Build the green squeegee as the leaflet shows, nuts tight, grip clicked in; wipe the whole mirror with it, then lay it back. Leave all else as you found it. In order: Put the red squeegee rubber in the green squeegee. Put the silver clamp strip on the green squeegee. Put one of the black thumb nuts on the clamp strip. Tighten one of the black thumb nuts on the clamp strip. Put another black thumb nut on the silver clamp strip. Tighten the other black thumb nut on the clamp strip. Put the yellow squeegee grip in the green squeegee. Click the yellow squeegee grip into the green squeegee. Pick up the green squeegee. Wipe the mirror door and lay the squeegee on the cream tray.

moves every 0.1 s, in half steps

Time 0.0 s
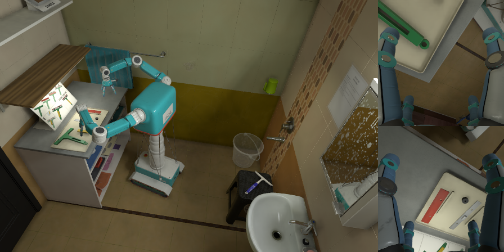C543 R337833708501600500461500408126t500427623i572500623m500572623r428500623e399771745 L318849598501600500539500592126t500573623i573500623m500427623r427500623e364805543

R503498500 L501498498
B500500502
R500496500 B499500507
R500496500 L502496501 B498500516
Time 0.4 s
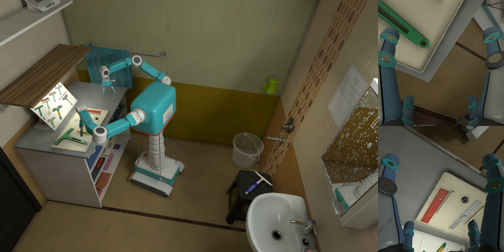C543 R336833708501600500462500407126t500427623i572500623m500572623r428500623e399771745 L319849597501600500538500593126t500573623i573500623m500427623r427500623e365805542

B498500525
L505496496 B497501532
R501498498 B496502537
B496503544
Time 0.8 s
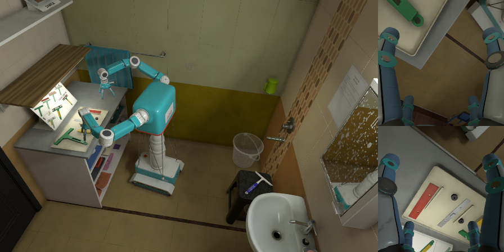C543 R335833697501600500471500404126t500427623i572500623m500572623r428500623e394771741 L328849585501600500529500596126t500573623i573500623m500427623r427500623e377805536

R501498498 B495504552
R500498497 B495506558
L501498498 B494507565
B493509570
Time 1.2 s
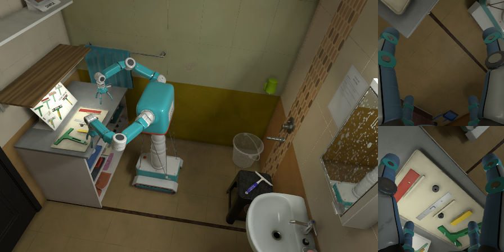C543 R334833679501600500487500401126t500427623i572500623m500572623r428500623e385771732 L345849568501600500513500599126t500573623i573500623m500427623r427500623e400805528

R500498500 B492511576
B492513583
L501498498 B492515587
R501498498 B492517591
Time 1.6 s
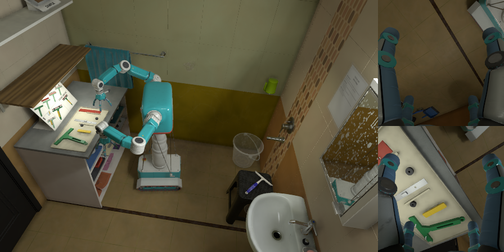C543 R336833656501600500509500400126t500427623i572500623m500572623r428500623e375771719 L372849549501600500491500600126t500573623i573500623m500427623r427500623e433805522

B492520593
B493522596
R498498499 L501498498 B494524599
L501498498500498500500 B495527601
